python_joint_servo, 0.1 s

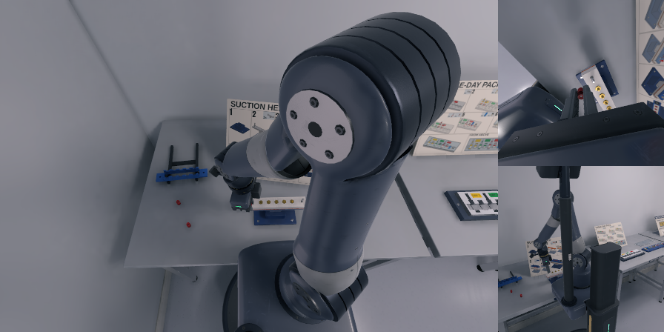R joints -37 21 121 -8 46 -33, 280 141 132, -4 -16 -99, 97 -23 0, 12. Torso joints 590. Base. Head -2 56. Camera 11 152 744, 56 -2 -83, -3 -100 0
arm.servo_j([-0.653, 0.369, 2.107, -0.142, 0.796, -0.583])
arm.gripper.move(0.012)
torso.move(0.590)
base.move(0.000, 0.000, 0.000)
head.move(-0.034, 0.978)

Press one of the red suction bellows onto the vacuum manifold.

arm.servo_j([-0.552, 0.354, 2.122, -0.207, 0.767, -0.799])
arm.gripper.move(0.000)
